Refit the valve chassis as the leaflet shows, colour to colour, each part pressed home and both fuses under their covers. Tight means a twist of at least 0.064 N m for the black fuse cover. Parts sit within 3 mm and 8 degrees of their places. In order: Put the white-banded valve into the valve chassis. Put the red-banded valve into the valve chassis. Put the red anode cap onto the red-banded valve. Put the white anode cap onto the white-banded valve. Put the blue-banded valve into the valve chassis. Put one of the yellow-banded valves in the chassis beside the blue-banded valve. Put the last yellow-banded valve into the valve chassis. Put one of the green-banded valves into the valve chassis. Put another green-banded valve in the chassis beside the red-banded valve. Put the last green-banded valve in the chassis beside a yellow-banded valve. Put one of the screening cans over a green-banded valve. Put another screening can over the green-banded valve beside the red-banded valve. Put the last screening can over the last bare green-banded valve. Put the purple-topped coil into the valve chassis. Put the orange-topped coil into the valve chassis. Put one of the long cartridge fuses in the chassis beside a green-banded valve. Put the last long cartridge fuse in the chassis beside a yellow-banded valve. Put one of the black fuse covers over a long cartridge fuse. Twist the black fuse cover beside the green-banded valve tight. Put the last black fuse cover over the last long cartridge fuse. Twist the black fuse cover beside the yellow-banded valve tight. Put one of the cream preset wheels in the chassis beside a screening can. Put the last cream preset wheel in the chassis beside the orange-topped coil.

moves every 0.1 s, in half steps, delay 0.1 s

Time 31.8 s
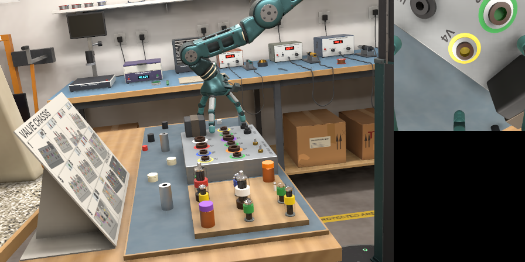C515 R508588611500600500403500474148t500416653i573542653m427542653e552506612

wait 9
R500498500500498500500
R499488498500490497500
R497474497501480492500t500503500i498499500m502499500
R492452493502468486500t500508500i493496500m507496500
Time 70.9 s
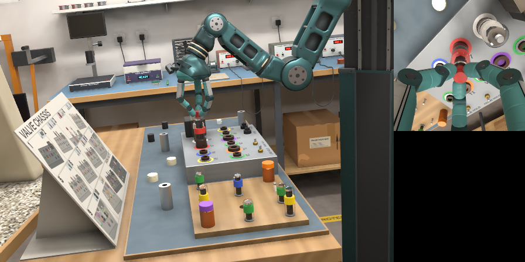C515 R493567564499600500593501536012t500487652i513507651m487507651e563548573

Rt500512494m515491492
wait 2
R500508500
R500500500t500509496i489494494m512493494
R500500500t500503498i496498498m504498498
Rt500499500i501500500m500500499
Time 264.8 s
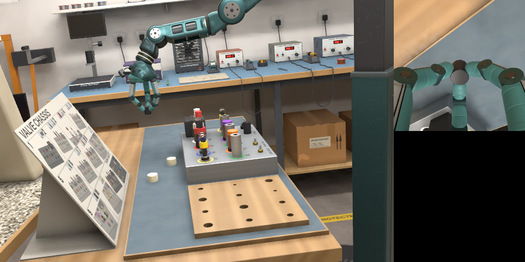C515 R448575634500600500587500550017t500483651i515509652m486508651e527502642

hold
R504478499500494500500
R512456496498486501500
R530450489498478501500
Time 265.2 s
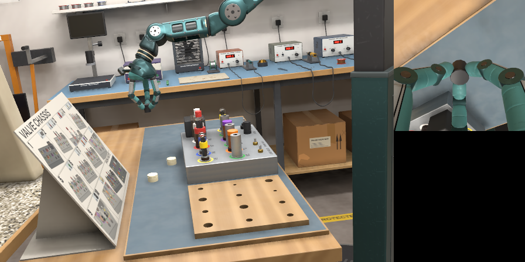C515 R448572634500600500585500553017t500483651i515509652m486508651e528503642

R552452481500470500500
R571466474500466497500
R579484470500464497500
R579496470500464497500
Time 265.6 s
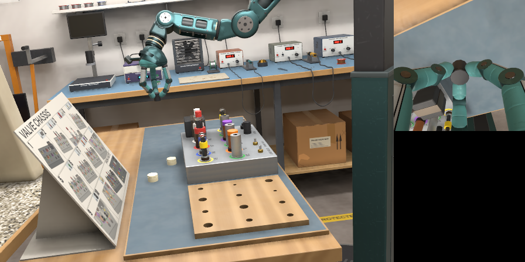C515 R461563630499600500571501570017t500483651i515509652m486508651e537514641

R576500470499464498500
R573502472499464498500
R573502472500464497500
R571500474500464497500
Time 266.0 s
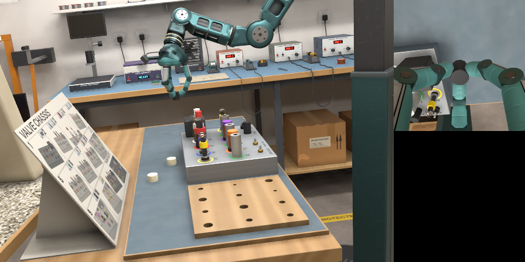C515 R477563623499600500549501587017t500483651i515509652m486508651e548523640

R570500472499464498500
R570502472499464498500
R571502474500464497500
R571500474500464497500
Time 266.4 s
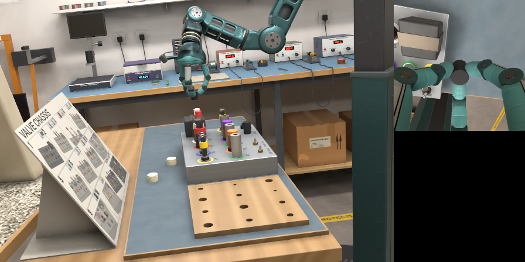C515 R491563618499600500527501596017t500483651i515509652m486508651e558529638

R573500472499464498500
R582500468499472498500
R592502464502478499500
R595510465502478499500
